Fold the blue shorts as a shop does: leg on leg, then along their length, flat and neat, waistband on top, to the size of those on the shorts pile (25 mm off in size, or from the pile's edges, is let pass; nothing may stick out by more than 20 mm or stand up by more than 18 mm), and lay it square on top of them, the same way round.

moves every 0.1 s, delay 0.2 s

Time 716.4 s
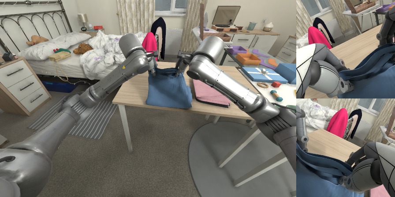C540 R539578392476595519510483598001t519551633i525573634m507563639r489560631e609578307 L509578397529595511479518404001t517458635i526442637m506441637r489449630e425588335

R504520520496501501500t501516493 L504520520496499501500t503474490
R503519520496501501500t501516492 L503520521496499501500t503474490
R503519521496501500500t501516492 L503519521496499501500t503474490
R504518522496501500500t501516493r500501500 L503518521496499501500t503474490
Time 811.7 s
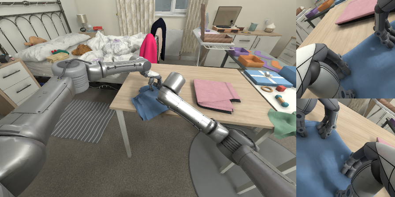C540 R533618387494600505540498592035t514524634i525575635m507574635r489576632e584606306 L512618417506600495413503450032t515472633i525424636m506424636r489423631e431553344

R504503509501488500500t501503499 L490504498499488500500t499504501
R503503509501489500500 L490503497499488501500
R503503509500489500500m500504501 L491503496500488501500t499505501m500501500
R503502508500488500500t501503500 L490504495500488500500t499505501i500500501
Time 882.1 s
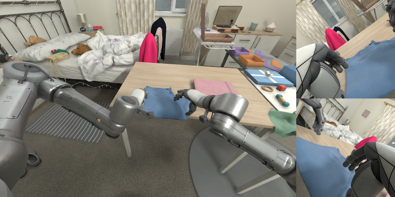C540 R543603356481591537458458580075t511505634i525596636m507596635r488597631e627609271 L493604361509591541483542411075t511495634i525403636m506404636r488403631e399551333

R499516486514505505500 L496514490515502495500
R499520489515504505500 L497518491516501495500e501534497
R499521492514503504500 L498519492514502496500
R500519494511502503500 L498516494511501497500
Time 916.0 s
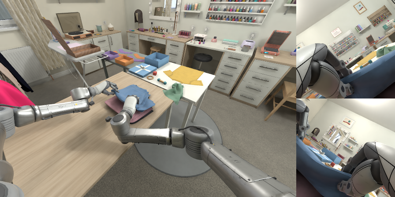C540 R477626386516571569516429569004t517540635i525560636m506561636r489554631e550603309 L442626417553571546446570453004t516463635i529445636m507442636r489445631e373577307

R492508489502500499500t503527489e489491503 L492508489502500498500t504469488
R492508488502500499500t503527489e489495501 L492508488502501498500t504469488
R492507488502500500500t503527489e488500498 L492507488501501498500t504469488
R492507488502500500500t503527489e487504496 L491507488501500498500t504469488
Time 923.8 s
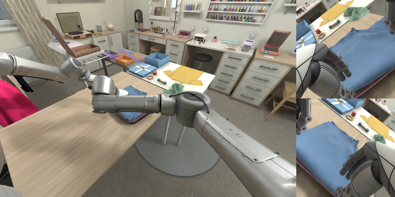C540 R460618372490599500548505588024t515530634i525571635m506571635r488571631e538571320 L428618401502599490425495434024t515469634i525430635m506429635r489429631e383527317

hold
R497503501e493497499 L501502500
R493507503e488494498 L501506501e502512505
R489512505e483492497 L500512501e500518505
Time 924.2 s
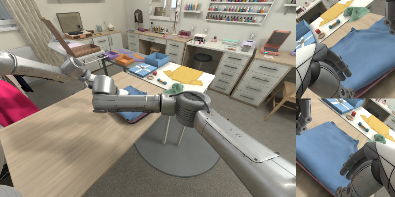C540 R460618372490599500548505588024t515530634i525571635m506571635r488571631e539571321 L428618401502599490425495434024t515469634i525430635m506429635r489429631e384526317

R487516507e480492496 L499518500e500520506
R490521505e482494496 L499522500e502520507
R495522502e487497496 L501523500e504519506
R499519500e492500497 L502519499e503517505
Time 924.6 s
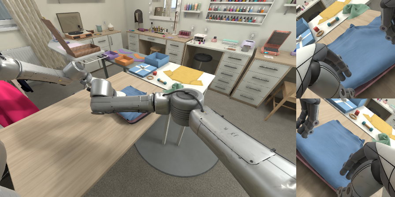C540 R455624375490599499548505588024t515530634i525571635m506571635r488571631e533568320 L427624402502599490425495434024t515469634i525430635m506429635r489429631e384532318

R501514499e494500498 L501514499e503514504
R501510498e495499498 L500510498e503513504
R501508499e496500498 L501507499
R501506499e494498499 L501506499
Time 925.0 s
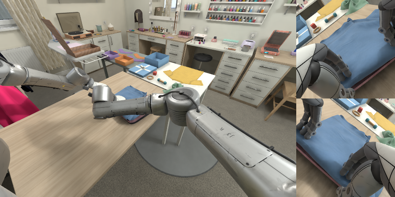C540 R454632375490599500548505588024t515530634i525571635m506571635r488571631e530566319 L427632402502599490425495434024t515469634i525430635m506430635r489429631e384537320

R501506499e494496499 L501506499
R501505499e494497499 L500506499i500499501
R500504499e494498499 L500505499
R501504499m501501501 Lm500498501
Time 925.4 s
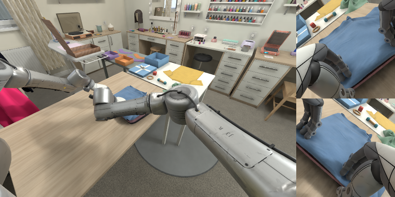C540 R454635376490599500548505588023t515530634i525570635m506570634r488571631e529565319 L427634402503600491425496434023t515469634i525430635m506430634r489429631e384539321

Rm501502502 L500504498499500501500m500498502
Ri500501501 Lr500499501
Ri500502501 Li500497500m500497502
Rm500503502
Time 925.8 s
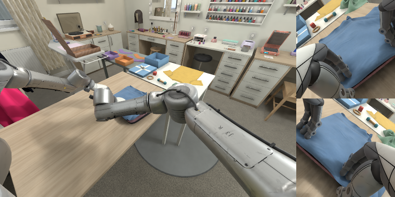C540 R454635376490599500548505588022t515531634i525569635m507569635r489570631e528563320 L428634403503600491425496434023t515469634i525431635m506431634r489429631e384540322

Rm500504502
Rr500502501 Lr500498500
Ri501503501 Li501497501m500496502
R501502499m500505502
R501498499 L500500499
R501493500i500503501 L500495499i500497501
R501486500i500503500r501501500e499486501 L500487498m500496502
R502480498e499475502 L501481497m500497502r500501500
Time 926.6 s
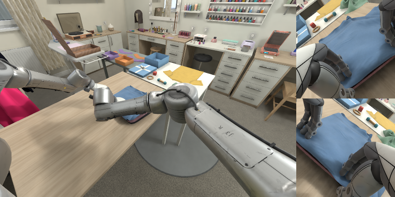C540 R454634376490599500548505588023t515531634i525570636m507570635r489572632e528563320 L427634403502600491425496434024t515469634i525429635m506430635r489428631e384539322

R506480493i500500499m500501500r500499500 L506480493i500501500
R511485488i500498500m500498499 L511484489m500501499
R515491486m500497499 L515490486i500502499m500503498
R517496485e520501505 L516495484
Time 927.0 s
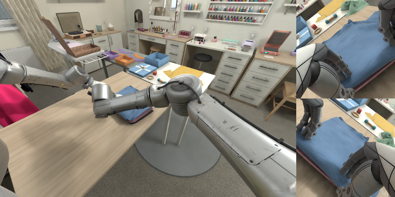C540 R455628375490599500548505588026t515531634i525573636m507574637r489572632e530555320 L428628401502599490425495434027t515469634i525427636m506426637r489429631e384535319

R517500484e518506505 L516499483
R516502484 L515502483m500501500
R514507487 L513506485
R511511490 L510510489
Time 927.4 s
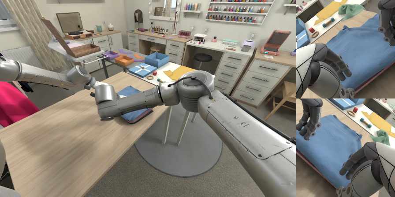C540 R461626369489599500548505588024t515531634i525571636m507571636r489571632e539554323 L434626395502599490425495434024t515469634i525429635m506429635r489429631e383530318

R506513494 L506512493
R502511497 L502512497
R500509499 L501509499
R501507499 L501507499
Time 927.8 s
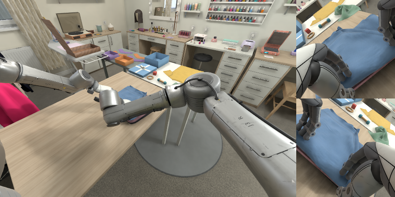C540 R466630365490599500548505588024t515531634i525571636m507571636r489571632e544556324 L438630391502599490425495434024t515470634i525429635m506429635r489429631e383531318

R501506499 L501507499
R501506499 L500507499
R500505499 L499506499m500497501
R500504500m500500499 L499506499m500496502
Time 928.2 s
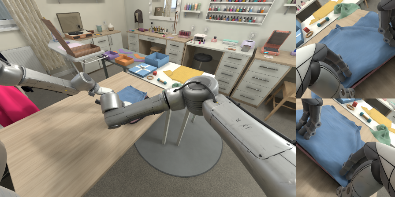C540 R466634365490599500548505588024t515531634i525571636m507571636r489571632e543559324 L439633391502599490425495434023t515470634i525429635m507431634r489429631e383533319

Ri499500500 L500504499i499500501r500499500
R501502499m500501500 Lm500496502
Ri500502500
Lm500496502
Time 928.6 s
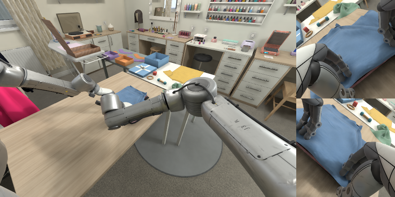C540 R465635366490599500548505588023t515531634i525569635m507570634r489571632e543560324 L438634391502600490425495434023t515469634i525430635m507431634r489429631e383534319

Rm500502501 Li500499500
Lm500495502r500499501
Rm500502502 Li500498500m500495503
Ri500502500
R501501499 Lm500495503
R501498499 L500500499
R501493499i500502501m500503501 L500495499m500494502
R501487499e500490501 L500489499m500494502
R501482499 L500483499i501500500
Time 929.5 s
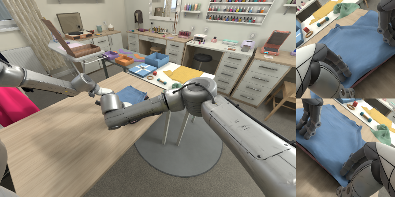C540 R465635365490599500548505588024t515531634i525571635m506570636r489571632e543560324 L438634391502600491425496434024t515469634i525429635m506430635r489428632e382534319

R501479498i500499500m500499500 L500479499i500501500r500501500
R500479497m500498499 L499479498i500501500m500502499
R497481497 L495482498m500504498r500501499
R495485495i500499500 L490485498m500504498e493501494
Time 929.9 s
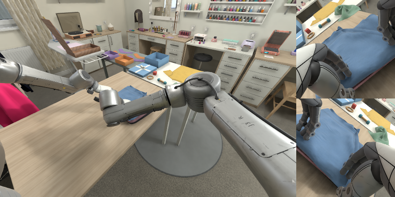C540 R466629365490599500548505588025t515531634i525572636m506572636r489571632e544555324 L438628391502599490425495434027t515469634i525429636m506425637r489428632e383530317

R492489493 L485488498
R492491492 L483490497
R493493493 L486492497
R495495495 L491495498
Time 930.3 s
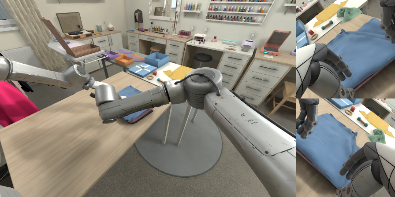C540 R463622363490599500548505588024t515531634i525571636m506571635r489571632e543552324 L434622390502599490425495434024t515469634i525429636m506429635r489429631e379528314

L496498499
R500499498 L499499499
hold
hold
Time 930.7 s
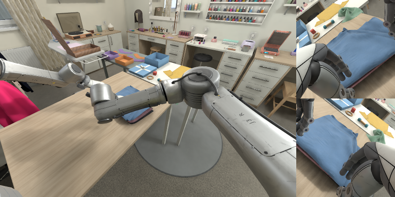C540 R461621362490599500548505588024t515531634i525571636m506571635r489571632e541551324 L429621390502599490425495434024t515469634i525429636m506429635r489429631e378527311

R505497507500498500500
R511495517501495499500
R517494529502493499500e513493503
R520494536502491500500
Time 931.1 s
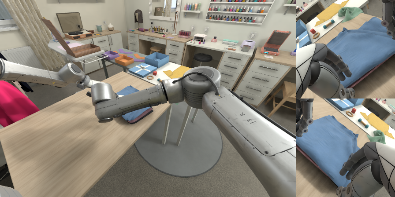C540 R462620364490600500546505589024t515531634i525571636m506571635r489571632e541551324 L429621390502599490425495434024t515469634i525429636m506429635r489429631e378527311

R521494540502490500500
R521495542502490500500
R520496542503490499500e510502501
R519498542503489499500e507502501
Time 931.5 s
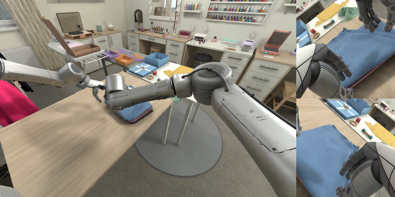C540 R470618379491600501534502594024t515531634i525571636m506571635r489571632e548548325 L429620390502599490425495434024t515469634i525429636m506429635r489429631e377527311

R518499543503490500500e503505501
R517501543503491501500e499510501
R516502544503491501500e495514499
R515505543503490500500e487516499
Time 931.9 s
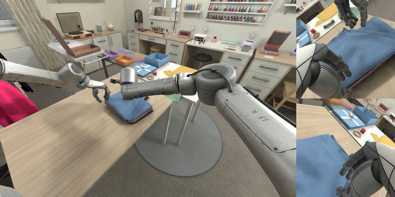C540 R477618398492600502520500598024t515531634i525571636m506571635r489571632e552549325 L429621390502599490425495434024t515469634i525429636m506429635r489429631e377527311

R516509541503489500500e484518498
R516512537504489500500
R513516525
R508518512
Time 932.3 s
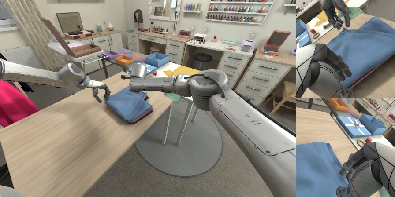C540 R483621416492600503505497600024t515531634i525571636m506571635r489571632e549554325 L429621390502599490425495434024t515469634i525429636m506429635r489429631e377527311

R503512502
R502504498501500500500
hold
hold
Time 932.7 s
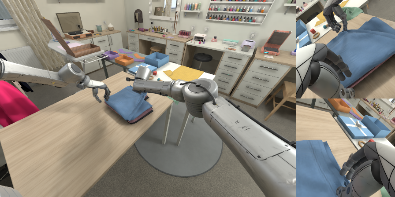C540 R486627422492600505501495600024t515531634i525571636m506571635r489571632e544561323 L429621390502599490425495434024t515469634i525429636m506429635r489429631e377527311

R501499498
hold
R501500498
R500503499
R500506499
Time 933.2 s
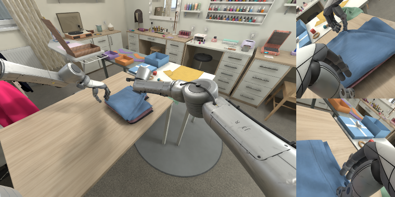C540 R486627422492600505501495600024t515531634i525571636m506571635r489571632e544561323 L429621390502599490425495434024t515469634i525429636m506429635r489429631e377527311

R500507498
R502508498
R502508497
R502508497
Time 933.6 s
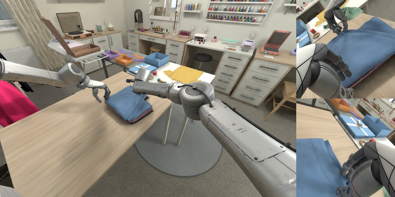C540 R485630423492600505501495600024t515531634i525571636m506571635r489571632e542564322 L429621390502599490425495434024t515469634i525429636m506429635r489429631e377527311

R501507497
R501507497
R501506497
R501506497
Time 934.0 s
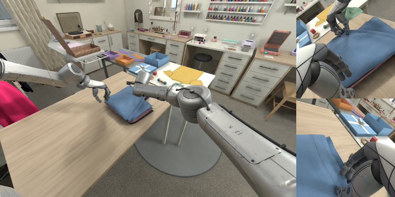C540 R485634423492600505501495600024t515531634i525571636m506571635r489571632e541567322 L429621390502599490425495434024t515469634i525429636m506429635r489429631e377527311

R502506497
R502507497
hold
hold
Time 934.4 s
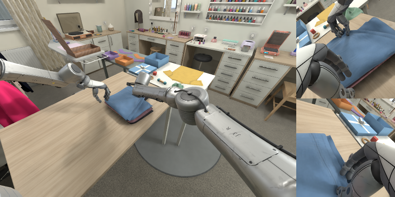C540 R485635423492600505501495600023t515531634i525571636m506571635r489571632e539568322 L429620390502599490425495434024t515469634i525429636m506429635r489429631e377527312

Rt500499501
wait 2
R501501498
R501494498t500498501
R502485498
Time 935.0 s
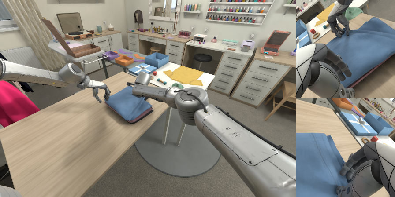C540 R485635423492600505501495600023t515531634i525571636m506571635r489571632e539568322 L429621390502599490425495434024t515469634i525429636m506429635r489429631e377527312

R502476497e508483504
R503472494501501501500
R504473490500502500500t500501499
R508480484500503500500
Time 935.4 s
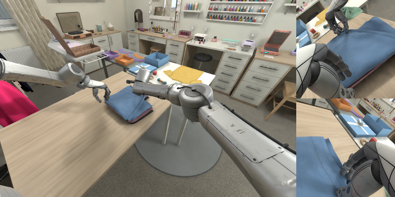C540 R485630422492600505501495600025t515530635i525571636m506571635r489571632e542564322 L429621390502599490425495434024t515469634i525429636m506429635r489429631e377527311

R510485479500503500500
R512490476499503500500
R512492475499503500500
R512494474499503500500e524491500
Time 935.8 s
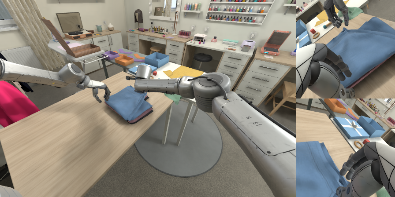C540 R488622417492599507505494600024t515531634i525571636m506571635r489571632e554556325 L429621390502599490425495434024t515469634i525429636m506429635r489429631e377527311

R512496474499504500500e523491501
R512497474499504500500e519495499
R512498475499504500500e517496499
R510499479499503500500e513496500
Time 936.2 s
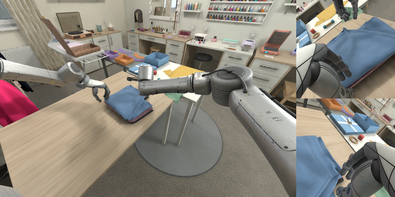C540 R492618407492599507510494599024t515531634i525571636m506571635r489571632e566550325 L429619390502599490425495434024t515469634i525429636m506429635r489429631e377526311

R507501484499502500500
R504499492
hold
hold
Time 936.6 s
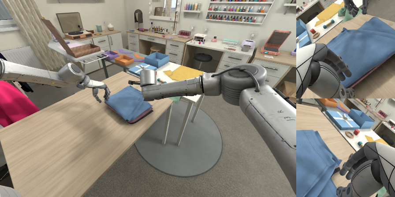C540 R496619399492599507515494599024t515531634i525571636m506571635r489571632e573549325 L429620390502599490425495434024t515469634i525429636m506429635r489429631e377527311

hold
R501499496500501500500 L506499496
R501500493499503500500 L513499493
R501501491499504501500 L521500490
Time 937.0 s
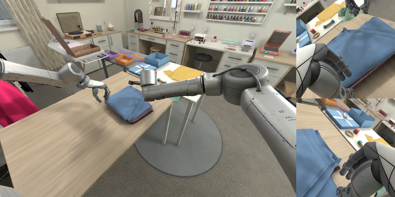C540 R497619398492600506515495599024t515531634i525571636m506571635r489571632e573549325 L429620390502599490425495434024t515469634i525429636m506429635r489429631e377527311

R501503489498506501500 L526501488e505501506
R502506488498508501500 L528503487e506502507
R501509488497509500500 L527506487
R501516490497509500500 L522512489
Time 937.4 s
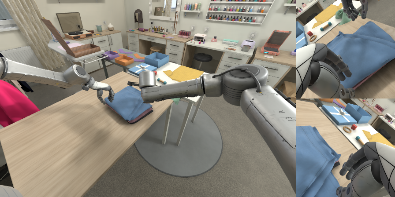C540 R497620395492600505522497597024t515531634i525571636m506571635r489571632e573550325 L438621386502599490425495434024t515469634i525429636m506429635r489429631e378526312

R501521493497509501500 L515516493
R501521496 L507518496
R500516499499502500500 L503515498
R501513499 L500512498
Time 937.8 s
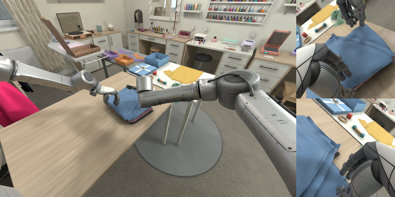C540 R497627391491600502534502594024t515531634i525571636m506571635r489571632e571554325 L446627383502599490425495434024t515469634i525429636m506429635r489429631e381527315

R501511498e495506500 L500509498
R501509499 L501507499
R501507499 L501506499
R501507499 L501507499
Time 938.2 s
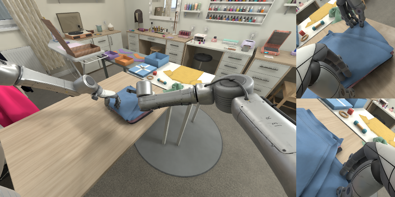C540 R497633391491600501535502594024t515531634i525571636m506571635r489571632e569558325 L446633382502599490425495434024t515469634i525429636m506429635r489429631e381531317

R500506498 L501506499
Rr500500499
Lm500499501r500499501
R500504499t500499501 Li500498500
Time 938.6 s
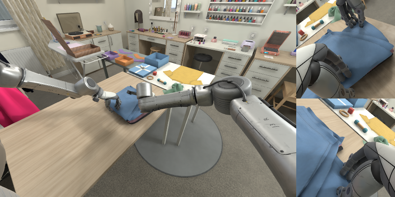C540 R497635392491600502535502594023t515531634i525571636m506570634r489571632e569559325 L446635383502599490425495434023t515469634i525431635m506430634r489430631e382533318

Rm500502502 Lm500498502r500498501
hold
Li501497501m500497502
hold
Rm500503502r500500501 Lr500498501
R500503498t500499500 L500502499m500497502
R500500498 L500499499m500496502r500497500
R500496498m501504502 L500496499
R501491499 L500492499r500498500
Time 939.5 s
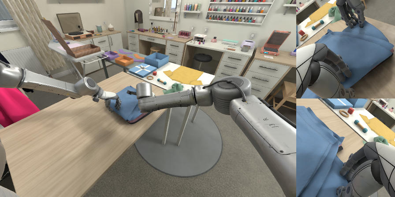C540 R497635392492600502535501594023t515531635i525570636m506570635r489571632e568559325 L446635383502600491425495434023t515469634i525430635m506430635r489429632e381533318

R501486499 L501487499i500498500
R501481498 L501481498i499500500r500501500
R501479498m499498499 L501479498i499501500m500501499
R501485498 L501485498i500502500m500502499
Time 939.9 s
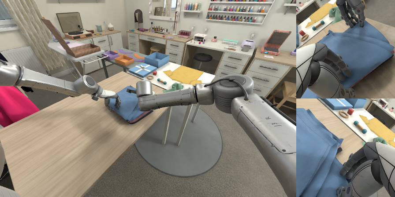C540 R497632391491600501535502594025t515530634i525570636m507573637r489571632e569557325 L446632383502599490425495434026t515469634i525428636m506427637r489427631e382531316

Lm500502499r500501500
hold
R500500500
hold
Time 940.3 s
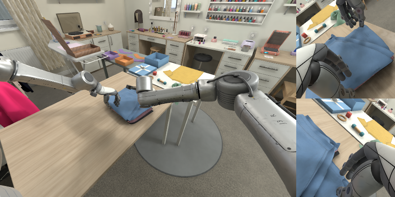C540 R497627391491600501535502594024t515530635i525570636m506571636r489571632e570554325 L446627382502599490425495434024t515469634i525429636m506429636r489428631e381527316

hold
R504492497501499500500t500497500i500503500m500502500r500503500e501493501 L497492498t499503500i500497500m500497500r500497500
R507483496501497500500t499494500i500507500m500506500r500506500 L493484498t499507500i500493500m500493500r500493500
R513474493501495500500t499491500i500509500m500509500r500509500 L487476496t498510500i500490500m500491500r500490500
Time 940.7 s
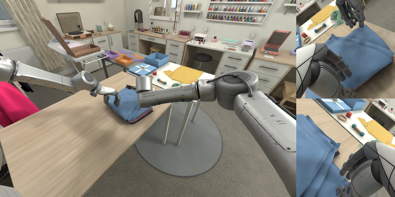C540 R497627391491600501535502594024t515530635i525570636m506571636r489571632e570555325 L446627382502599490425495434024t515469634i525429636m506429636r489429631e381527315

R518470491501493500500t498490500i500510500m500510500r500510500 L481473494500499500500t498511500i500489500m500490500r500489500e486493483
R523471490502490499500t498490500i500511500m500511500r500511499 L473475493501497500500t498511500i500489500m500489500r500490500e481497478
R526474489502487498500t498489500i500511500m500511500r500511499 L468480492502496500500t498510500i500489500m500489500r500490500e479500475
R527478488501486499500t498489500i500511500m500511500r500511500 L466484490502496500500t498510500i500489500m500489500r500489500e478504473
